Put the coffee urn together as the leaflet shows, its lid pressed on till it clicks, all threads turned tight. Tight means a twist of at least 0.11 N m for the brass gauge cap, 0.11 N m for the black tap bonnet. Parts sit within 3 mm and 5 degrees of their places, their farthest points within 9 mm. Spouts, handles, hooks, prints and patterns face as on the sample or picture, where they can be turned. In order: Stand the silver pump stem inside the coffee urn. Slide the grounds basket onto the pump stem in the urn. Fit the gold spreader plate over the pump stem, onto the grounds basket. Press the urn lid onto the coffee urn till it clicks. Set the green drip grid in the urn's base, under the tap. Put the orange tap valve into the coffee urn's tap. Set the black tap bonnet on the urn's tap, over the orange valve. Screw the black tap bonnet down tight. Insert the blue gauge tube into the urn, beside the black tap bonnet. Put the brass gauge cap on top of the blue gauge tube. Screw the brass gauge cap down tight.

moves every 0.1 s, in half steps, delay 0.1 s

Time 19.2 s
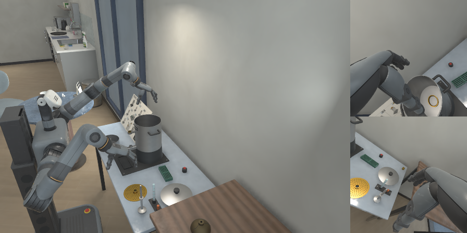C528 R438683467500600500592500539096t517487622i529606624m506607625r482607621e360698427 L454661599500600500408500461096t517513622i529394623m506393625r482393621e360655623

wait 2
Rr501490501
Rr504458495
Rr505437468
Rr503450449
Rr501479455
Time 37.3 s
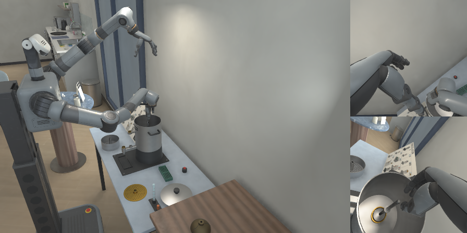C528 R455695614498600505482495598022t517528624i525566625m506566624r487540566e419652513 L455585599501600501408501461096t517513622i529394623m506393625r482393621e364580624

B539500499
B530500500
B515500500
hold
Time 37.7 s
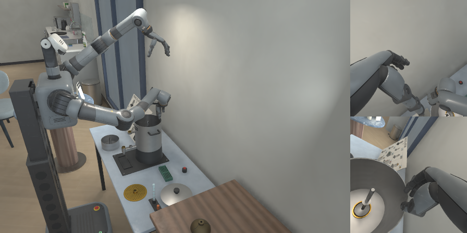C528 R473698621496600504482495598022t517528624i525566625m506566624r487540566e433652519 L475588608499600500408499461096t517513622i529394623m506393625r482393621e378580630

hold
hold
R478490490501498497500
hold
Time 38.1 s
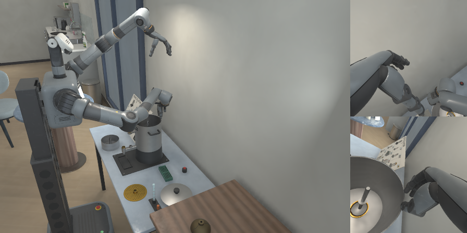C528 R473697621497600504482495598022t517528624i525566625m506566624r487540566e434653516 L474587607500600500408500461096t517513622i529394623m506393625r482393621e377579633

hold
hold
hold
hold
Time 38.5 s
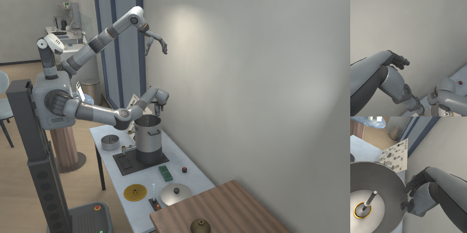C528 R471696620498600505481495598022t517528624i525566625m506566624r487540566e433652520 L471586606501600501408501461096t517513622i529394623m506393625r482393621e379580631

R476486500t500498500i500501500m500501500 L489494494
R451474502t500495500i500505500m500505500
R431474507t500495500
R420476518500502500500
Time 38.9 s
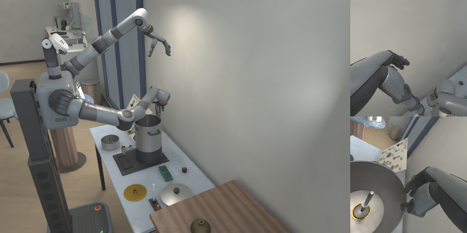C528 R469695621497600504481495598026t517526624i525568625m506568624r487540566e434652519 L473587607500600500408500461096t517513622i529394623m506393625r482393621e379580631

R412484524498502501500
R408490525498502501500
R400492522 L501500502
R393494521500502500500
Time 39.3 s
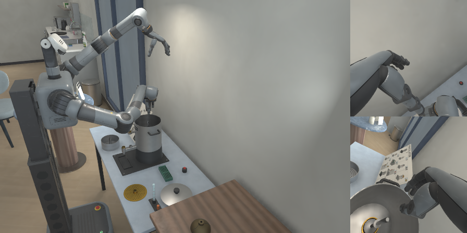C528 R451691626498600504483496598032t517523623i526571625m506571624r487540566e433655515 L473587607500600500408500461096t517513622i529394623m506393625r482393621e379581631

R393500521497502499500
R396506522497502499500
R399514525
R403520523500502500500
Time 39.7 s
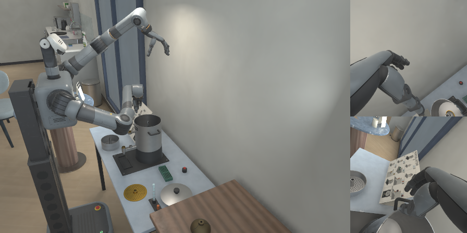C528 R428691630499600503484497599032t517523623i526571625m506571624r487540566e431658517 L472586606500600500408500461096t517513622i529394623m506393625r482393621e379580631

R402524521500502500500
R401530520498502501500
R404536521498502501500
R407544522499504498500e473526534
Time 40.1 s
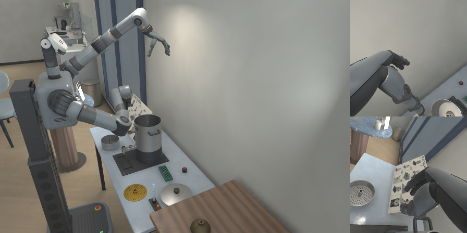C528 R408696635499600502486498599032t517523623i526571625m506571624r487540566e427664523 L473587607500600500408500461096t517513622i529394623m506393625r482393621e379580631

R413554521
R419562519500502500500
R428570516 L500500500
R436578513500502500500
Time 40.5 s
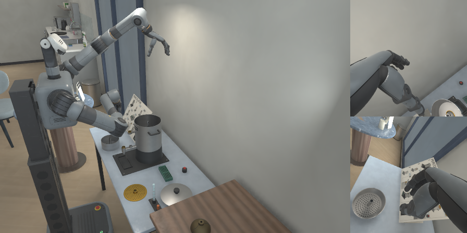C528 R389708640500600501488499599032t517523623i526571625m506571624r487540566e420670530 L473587607500600500408500461096t517513622i529394623m506393625r482393621e379580631

R444586512499502498500
R454592509499502498500
R466598508500502500500
R476600506500502500500
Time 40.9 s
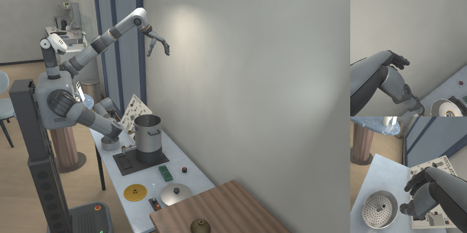C528 R377726643500600500489500599032t517523623i526571625m506571624r487540566e411678534 L473587607500600500408500461096t517513622i529394623m506393625r482393621e379580631

R486594502500502500500
R492586501
R497566499e479512503
R499542498
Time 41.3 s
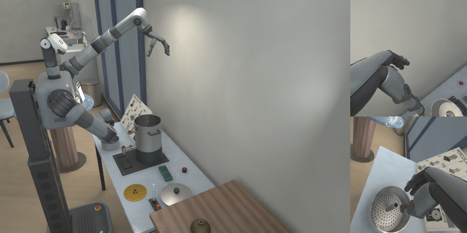C528 R373746644500600500491500600032t517523623i526571625m506571624r487540566e403684535 L473587607500600500408500461096t517513622i529394623m506393625r482393621e379580631

R502522499
hold
hold
hold
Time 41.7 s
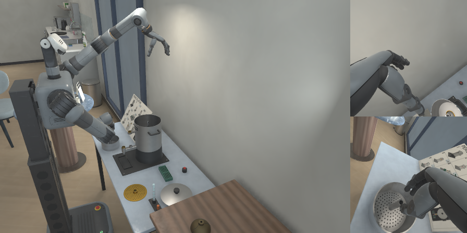C528 R373752643500600500491500600032t517523623i526571625m506571624r487540566e401685535 L473587607500600500408500461096t517513622i529394623m506393625r482393621e379580631

hold
R500510500
R502524499
R503534501
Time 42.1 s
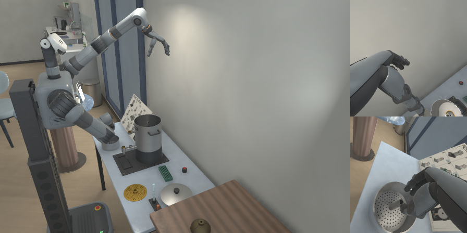C528 R373754643500600500491500600032t517523623i526571625m506571624r487540566e401685535 L473587607500600500408500461096t517513622i529394623m506393625r482393621e379580631

R504540500t500504500i500496500m500498500
R502538499t500506500i499494500m500495500e494498511
R502534499i499494500e502492514
R501528502t500504500i499494500m500495500e499496512
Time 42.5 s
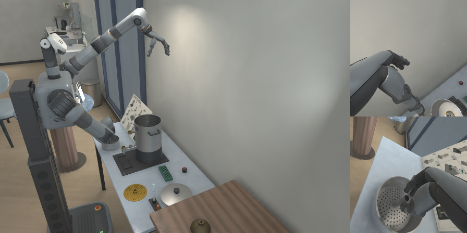C528 R374762644500600500490500600024t517527624i525567625m506568624r487540566e398686537 L473587607500600500408500461096t517513622i529394623m506393625r482393621e379580631

R500522500t500503500i499494500m500495500e493502505
R499512498t500504500i499494499m500495500e495502502
Rt500499500i499493499m500495500
R500500500i500499500m500495500
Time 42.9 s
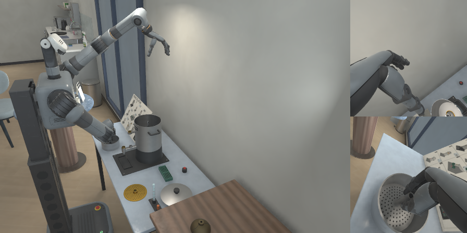C528 R374765644500600500490500600015t517530624i525560625m506562624r487540566e398685538 L473587607500600500408500461096t517513622i529394623m506393625r482393621e379580631

Rm500495500
Rm500495500
Rm500495500
Rm500495500
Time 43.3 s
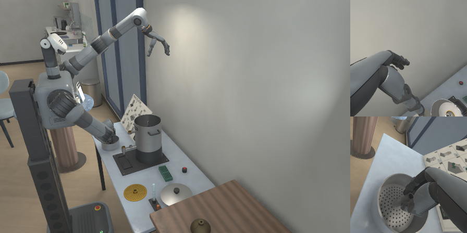C528 R374765644500600500490500600014t517528624i525560625m506556625r487540566e398685538 L473587607500600500408500461096t517513622i529394623m506393625r482393621e379580631

Rt500505499i500497499m500499499
Rt501510498i500494498m500498498r500500498
Rt501509498i500496499m500499498r500500497
R500498500t501509497i500495498m500497498r500500497
R500482500t501510497i499494498m500496498r500500497e516490502
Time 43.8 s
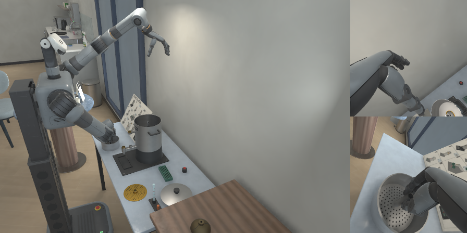C528 R374766644500600500490500600010t517530623i525559625m506554624r487540564e398685538 L473587607500600500408500461096t517513622i529394623m506393625r482393621e379580631

R500460500r500500497e530482500
R500434500500496500500i499493498r500500497
R504412498500492500500r500500497
R509398496500490500500t501511497i499492497
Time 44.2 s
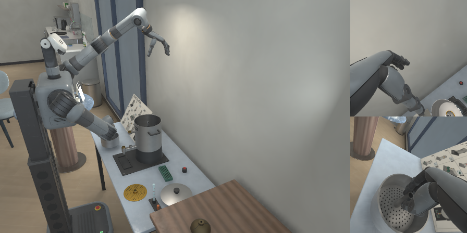C528 R374755644500600501489500599009t517531623i525559625m506554624r487540560e403682538 L473587607500600500408500461096t517513622i529394623m506393625r482393621e379580631

R513394494498488501500t501513497i499491497m500495498r500501498
R518394492498486501500t501514496r500501498
R526394491500484500500e559436496
R534396487500484500500t502514496r500501499e558430494
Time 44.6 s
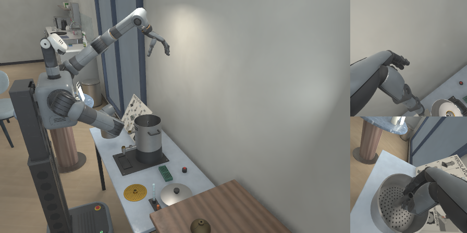C528 R377733642500600500480500598009t516531623i525559625m506553624r487541557e415673536 L473587607500600500408500461096t517513622i529394623m506393625r482393621e379580631

R537398486498484501500
R543402483498482501500
R549404483500482500500
R557408481500482500500
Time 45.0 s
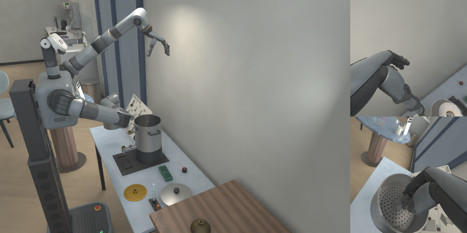C528 R386712639500600500468500595009t517531623i525559625m506553624r487542557e427658534 L473587607500600500408500461096t517513622i529394623m506393625r482393621e379580631

R563412479498482501500
R568416476498482501500
R571418473500482500500
R577424472500482500500
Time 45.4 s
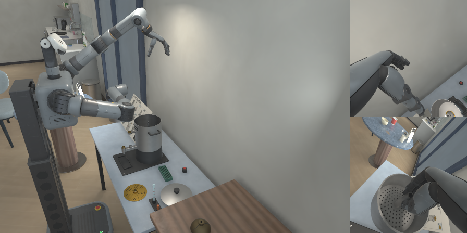C528 R399694634500600500456500590009t517531623i525559625m506553624r487542557e434645527 L473587607500600500408500461096t517513622i529394623m506393625r482393621e379580631

R579428472500482500500
R584434472500482500500
R587440470500482500500
R591446468498484501500
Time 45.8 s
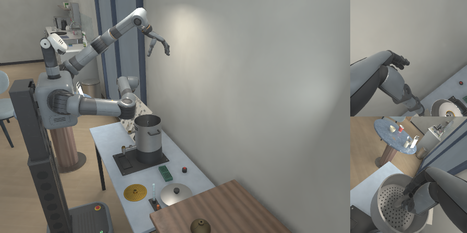C528 R416679627500600501444500583009t517531623i525559625m506553624r487542557e437637521 L473587607500600500408500461096t517513622i529394623m506393625r482393621e379580631

R592452466498484501500i499490496r500501500
R594462465500484500500
R598474463500486500500
R596498464499488498500
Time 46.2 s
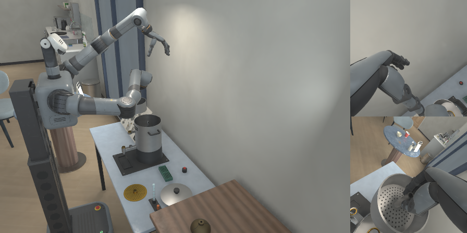C528 R436670620500600501434499575008t517531623i525559625m506553624r486543557e438634517 L473587607500600500408500461096t517513622i529394623m506393625r482393621e379580631

R587522468499488498500e501498506
R563552479498488501500
R538568487500490500500
R515564495
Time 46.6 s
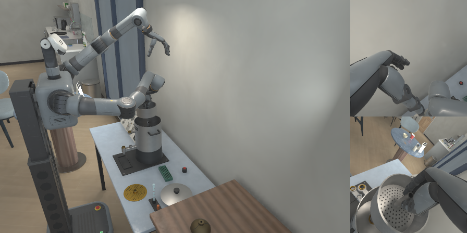C528 R452677614499600500428499569009t517531623i525559625m506553624r486543557e438634518 L473587607500600500408500461096t517513622i529394623m506393625r482393621e379581631

R504542498
R497520499499500498500
hold
hold
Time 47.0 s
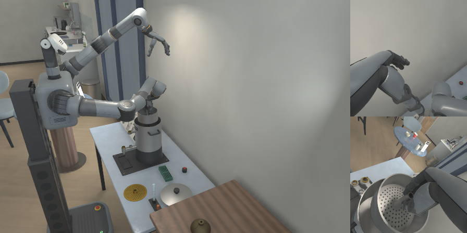C528 R453685613500600500427500568009t517531623i525559625m506553624r486543557e437639519 L473587607500600500408500461096t517513622i529394623m506393625r482393621e379581631

R500498500
R500500500
R500506500499500503500
R501512502500500504500
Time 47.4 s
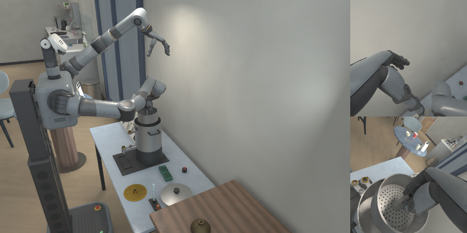C528 R453685614500600500427500568009t517531623i525559625m506553624r486543557e437639519 L473587607500600500408500461096t517513622i529394623m506393625r482393621e379581631

R501512502500500504500
R501512502500500504500
R500514500t501514496m500496499
R500516500
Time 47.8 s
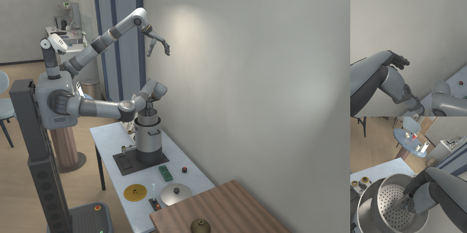C528 R453688614497600500427498568009t517531623i525559625m506553624r486543557e437640520 L473587607500600500408500461096t517513622i529394623m506393625r482393621e379581631

R499520498
R499526498
R498538501e497510503
R498548501
